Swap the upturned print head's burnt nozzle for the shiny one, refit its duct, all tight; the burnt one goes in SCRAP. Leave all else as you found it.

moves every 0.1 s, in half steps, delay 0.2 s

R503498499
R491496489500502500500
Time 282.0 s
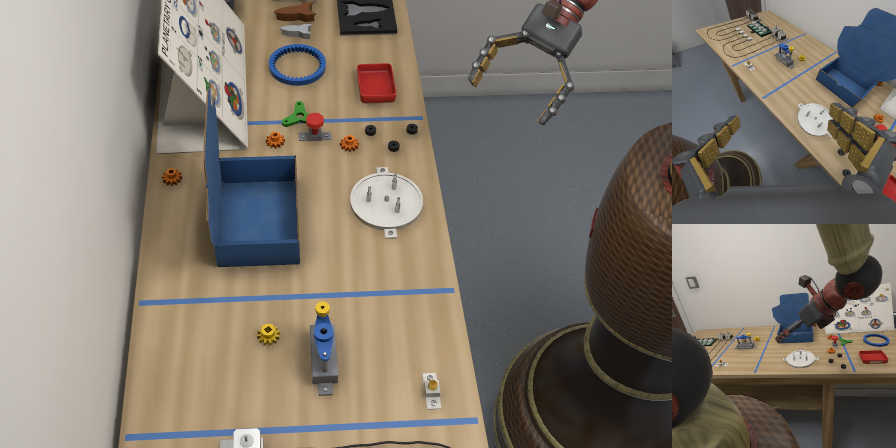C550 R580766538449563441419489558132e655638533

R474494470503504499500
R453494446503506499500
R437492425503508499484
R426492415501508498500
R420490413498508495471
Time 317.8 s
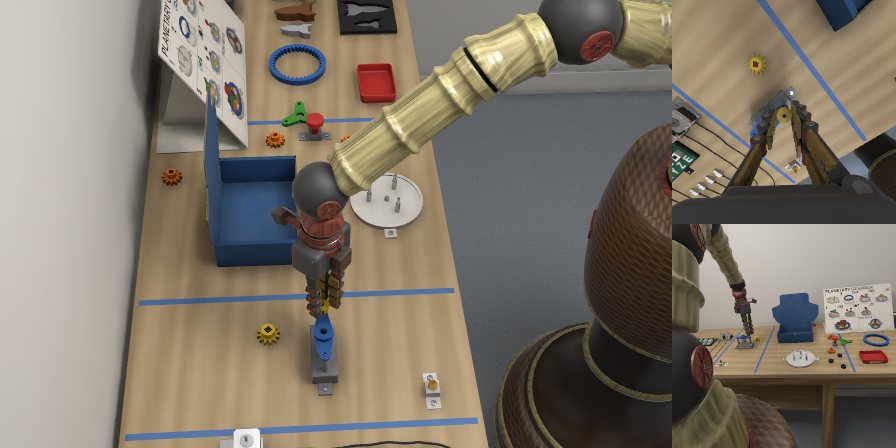C550 R500803453500600500540500592023e586679482

R501496503500432500500
R501498503499472502500
hold
hold
R503476503502508501500
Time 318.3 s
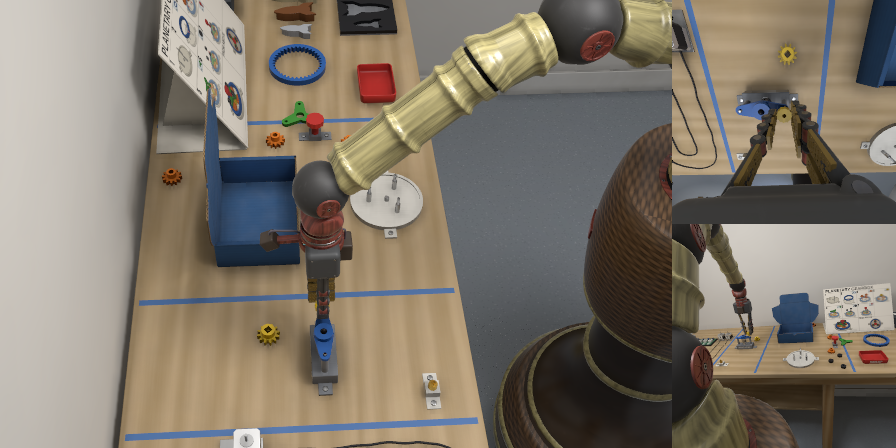C550 R500804453500600499490501600023e586679482

R507456504502520501500
R521454507502552501500
R537470509500582500500
R541484510500600500500
R538490511500604500500
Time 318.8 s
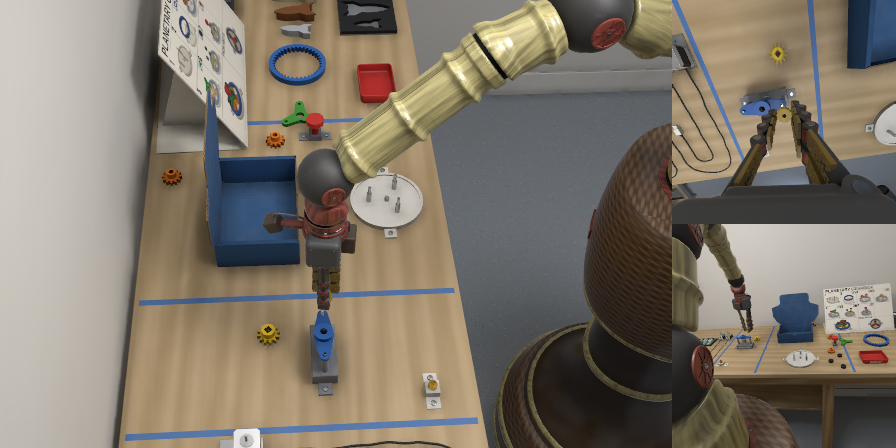C550 R504797454500600500524500597023e590673483

R537496510501604498500
R538496511501604498500
R538496511500604500500
R540496512500604500500
R540498512500604500500
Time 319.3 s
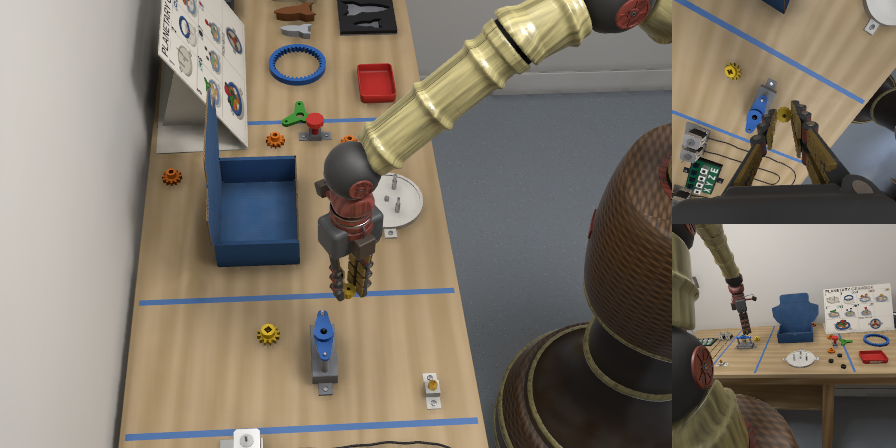C550 R512796456500600500588500547023e595668485

R538502511501604498500
R537514510501604498500
R537530510501598498500
R528560510500570500500
R515584505500538500500
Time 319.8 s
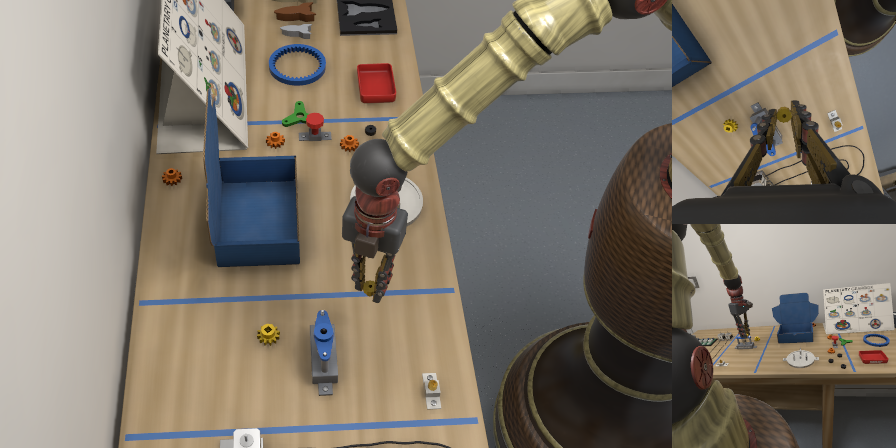C550 R521799459500600500591500458023e600664486

R509598503500516500500
R504592501
R502566501
R504540501499500502515
R504514501
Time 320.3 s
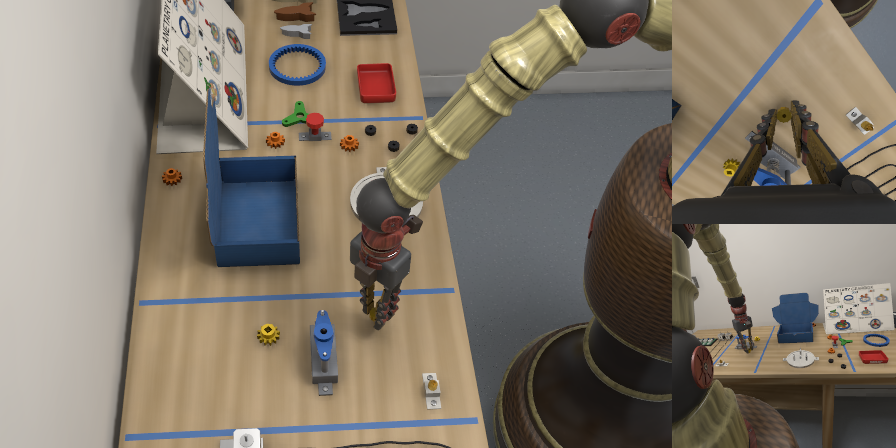C550 R524823460501600500577499436023e592676483

hold
hold
hold
hold
hold
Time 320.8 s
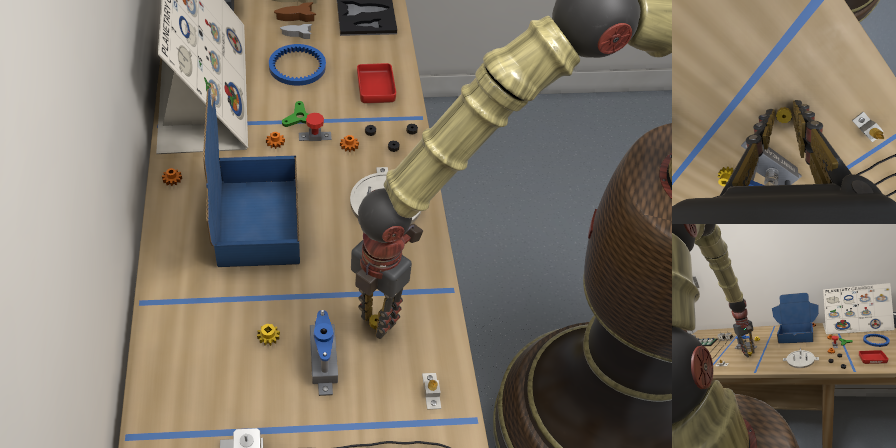C550 R524825460500600500577500436035e591677483

hold
R501472503
R501446503
R500416500
R503404499500506500500
R490404492500532500500
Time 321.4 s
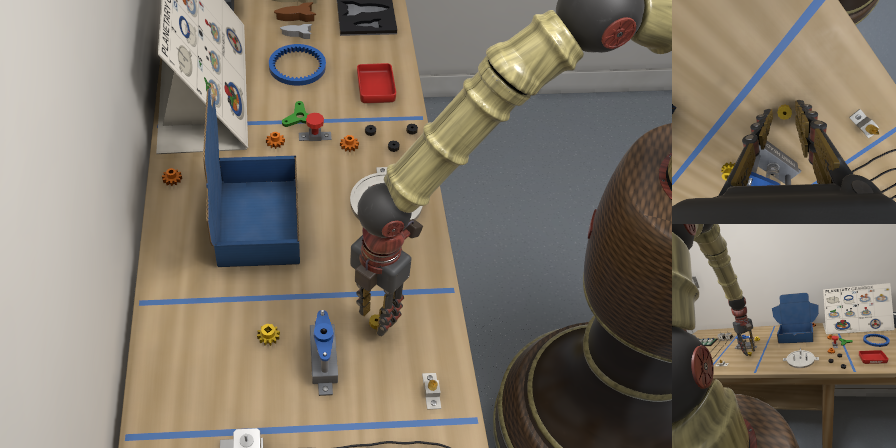C550 R524818460500600500577500436038e595672484

R480422485501564498504
R471452479501588498500
R466476476500600500506
R468490476500604500500
R468492476500604500507
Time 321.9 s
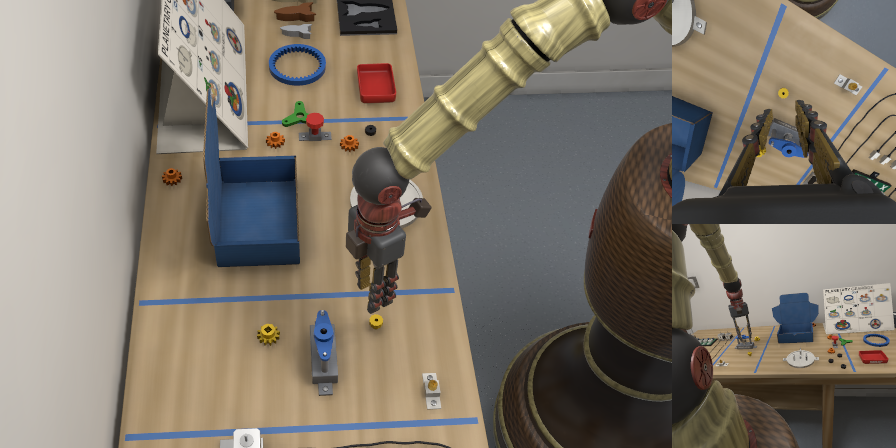C550 R519800457500600500538500408038e598667484

R468496476500604500500
R468496476502604501500
R468496476501604503500
R468496476499604502504
R468496476499604502500
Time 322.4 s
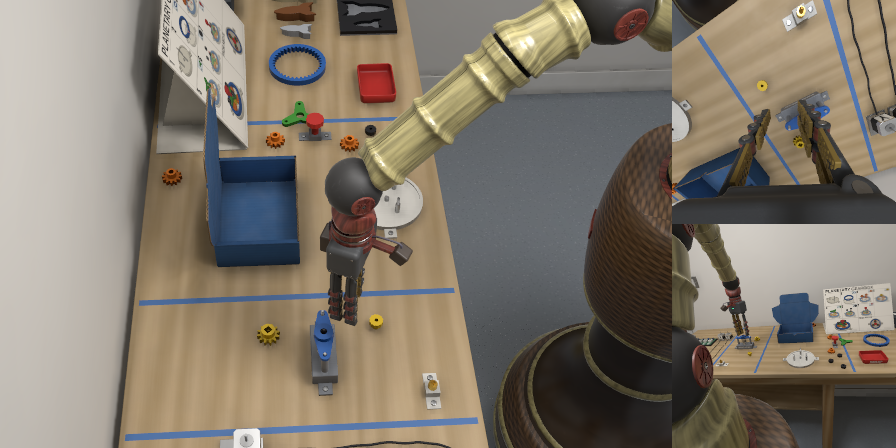C550 R510799450501600501449501414045e593673481

R470494477500600500500
R476496479500586500500
R482496485499564502500
R492496493499536502500
hold
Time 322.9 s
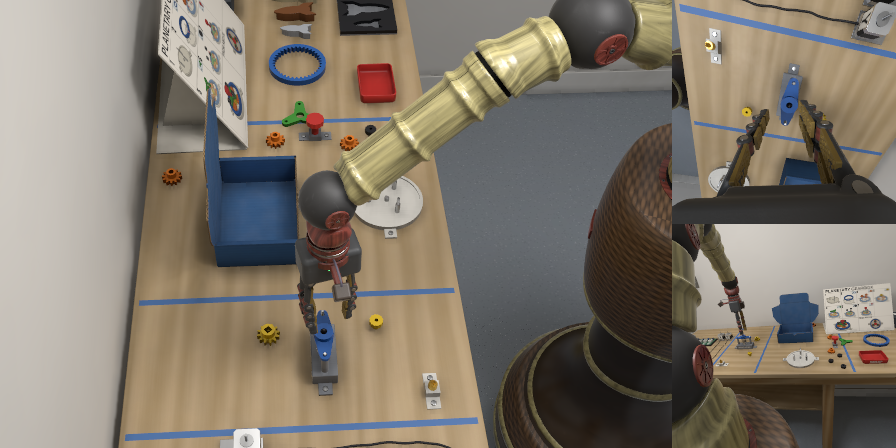C550 R503799444501600501403501476049e589678478

hold
hold
R502510501
R502524501
R504536501
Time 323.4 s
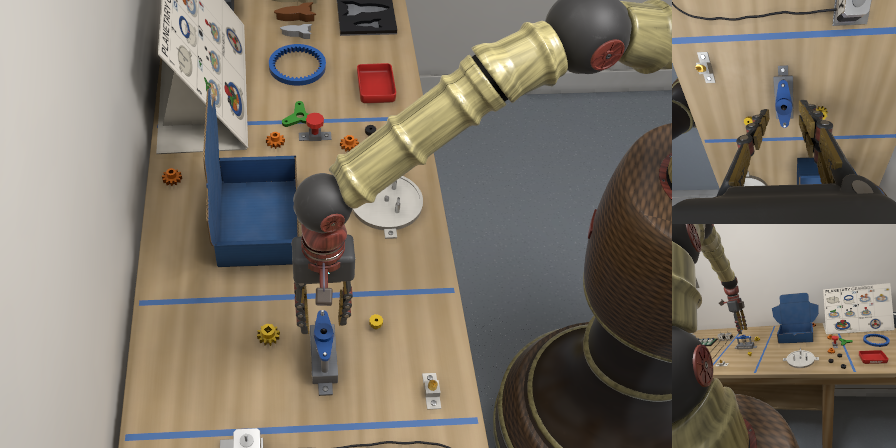C550 R501799443500600500400500492049e588680478

R504534501
R504528501
R504520501
R504510501
Re487504494
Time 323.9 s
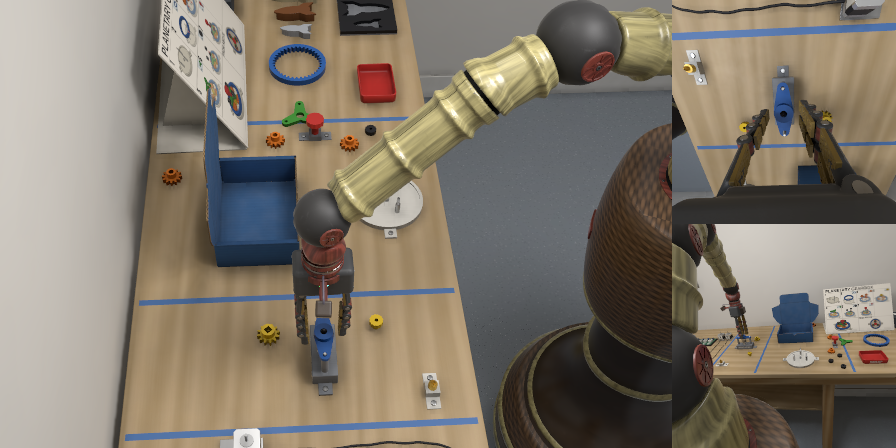C550 R501808443500600500400500491049e585684477

hold
R504496501499502502480
hold
R504496501500500500500
hold
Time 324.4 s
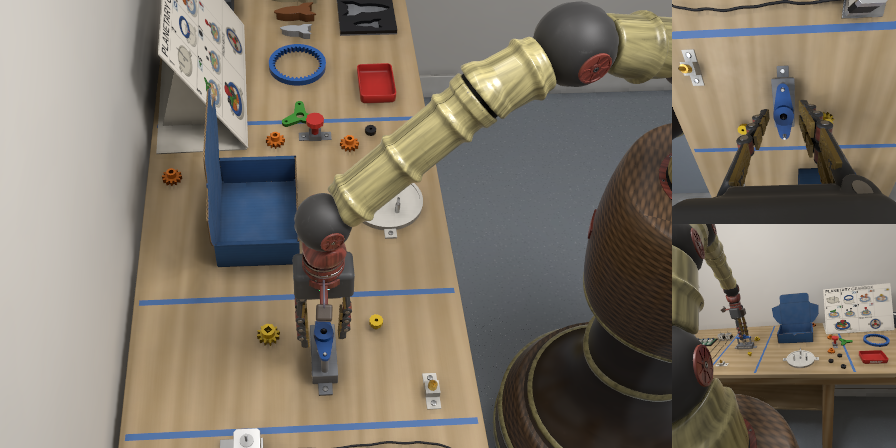C550 R501810443500600500400500492049e585683476

hold
hold
hold
hold
hold
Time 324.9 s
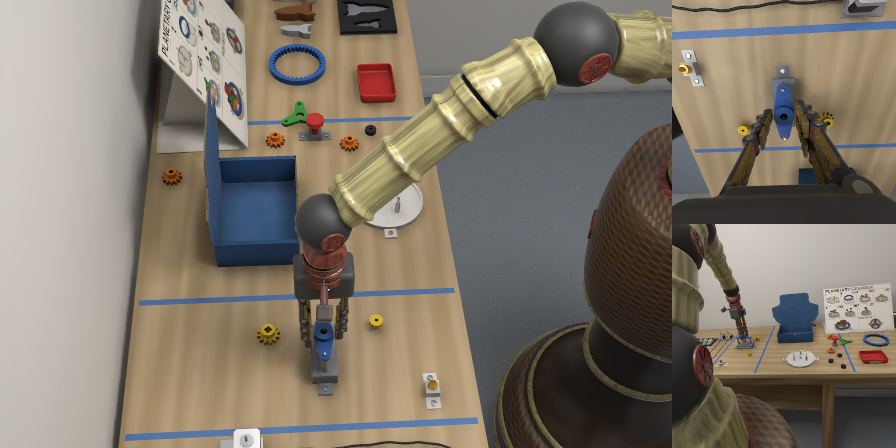C550 R501810443500600500400500492033e585684476

hold
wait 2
R502472501
R506450500
R528432493
R556438483
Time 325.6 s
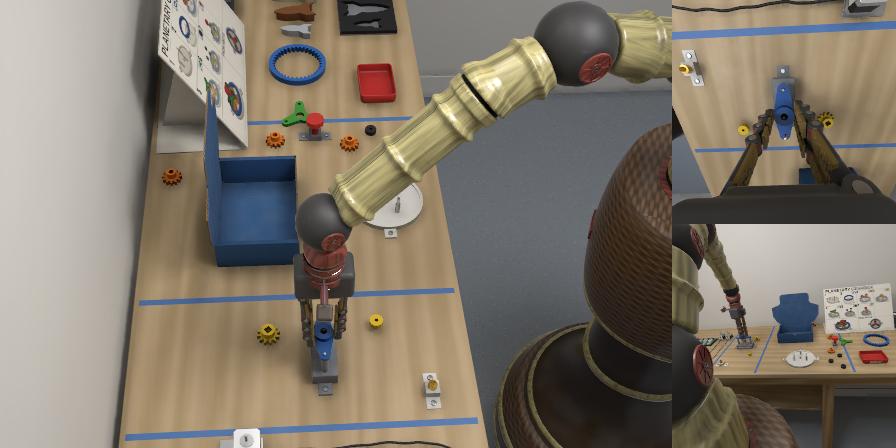C550 R501807443500600500400500492032e587681477

R581458473
R595486469
R590520472
R575546477
R546574488
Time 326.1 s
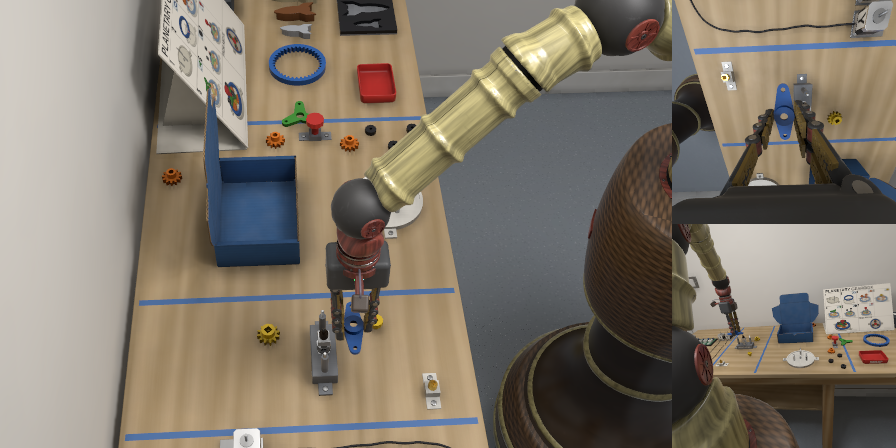C550 R519798437499600500400499492032e599668475

R520592496
R506598502
R502588501
R502562501
R504538501499500502518
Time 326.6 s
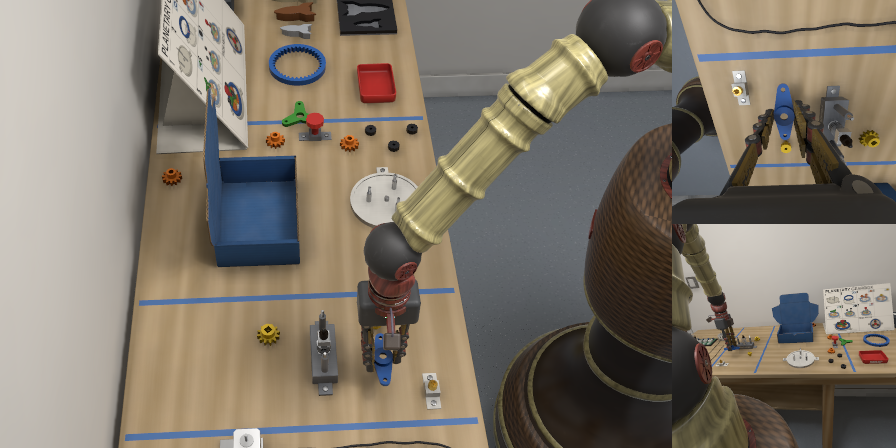C550 R526819435501600500400501492032e593679470

R504514501
hold
hold
hold
hold
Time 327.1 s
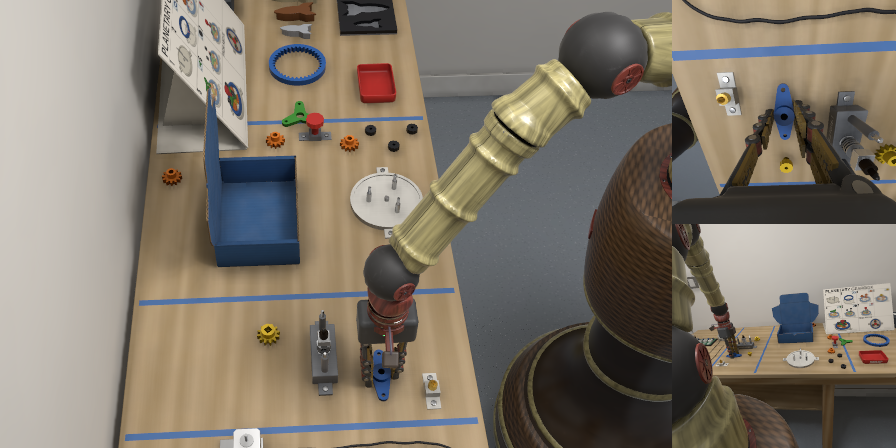C550 R526827435500600500400500492033e592682469

hold
hold
hold
hold
R501474503
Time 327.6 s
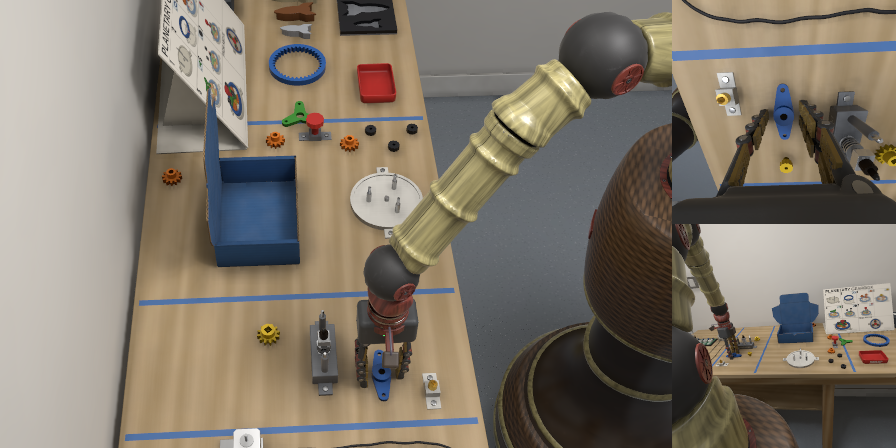C550 R526827435500600500400500492050e592682469

R501448503
R500416500
R503402503500502500497
R490396505500514500500
R475406511500532500489
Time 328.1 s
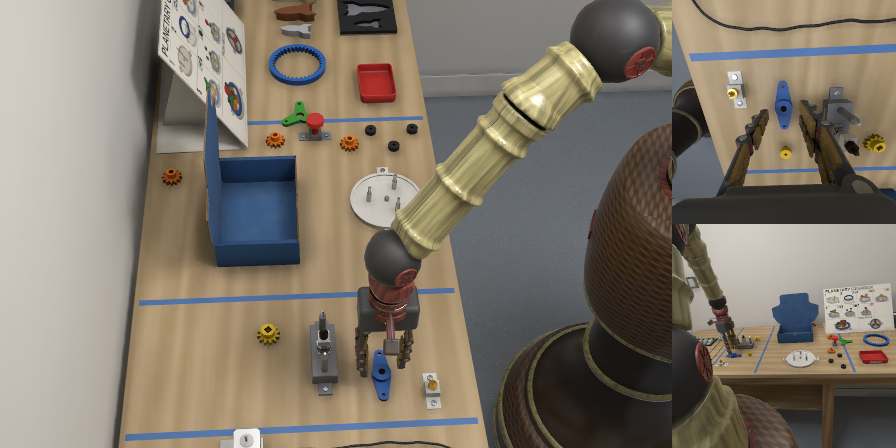C550 R526813435500600500400499492050e597674472

R450436517501562498500
R431466523501588498483
R421490528501600498500
R421496528500600500493
R435496524499584502500
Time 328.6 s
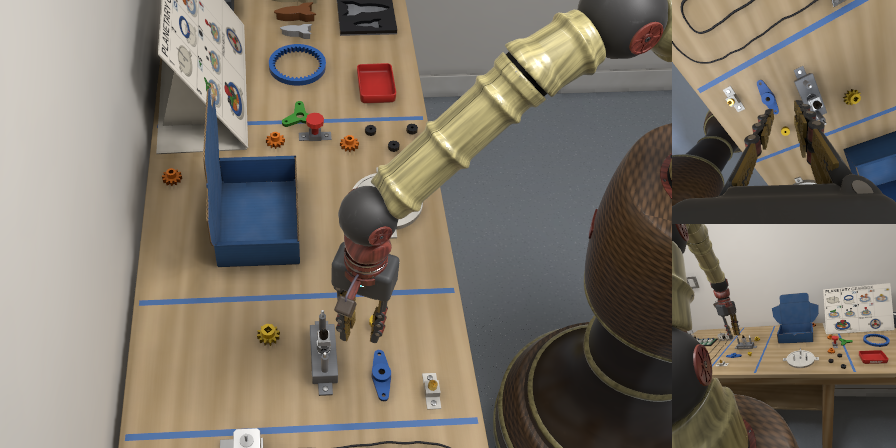C550 R514799438500600500409500541031e596671475

R454494518501564503500
R477494511501534503500
hold
R504498501499502502500
hold
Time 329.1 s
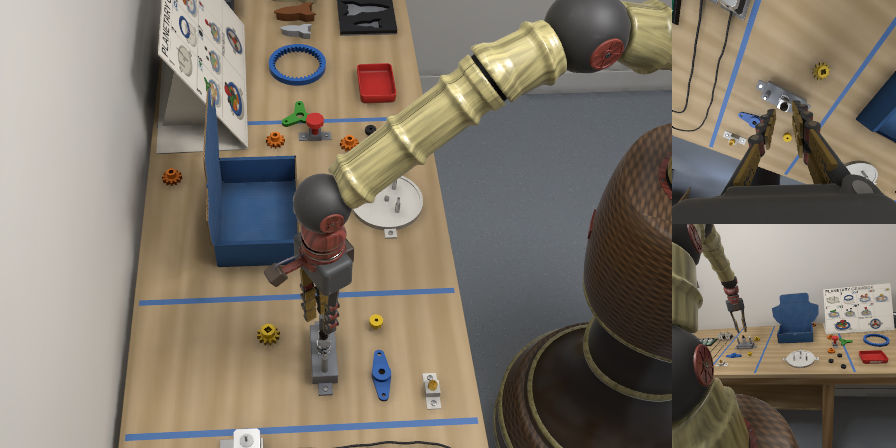C550 R501799443500600500445500583027e588679477

R504496501500500500500
hold
hold
R502510501
R502526501
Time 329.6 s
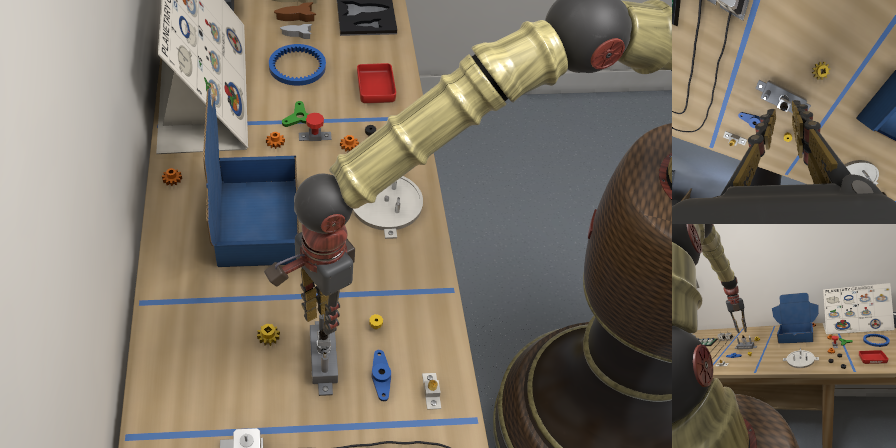C550 R501799443500600500445500584027e588679477

R504536501
R504534501
R504528501
R504522501
R502510501
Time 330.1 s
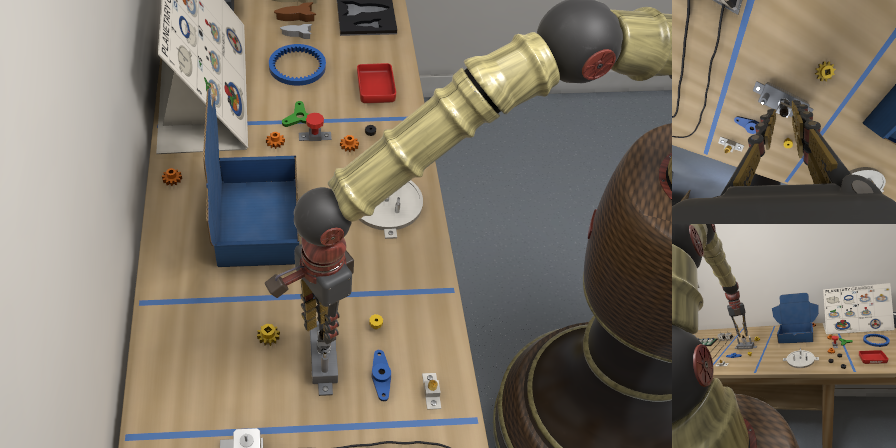C550 R501808443500600500445500583027e586683477

hold
hold
R504496501500500500473
hold
hold
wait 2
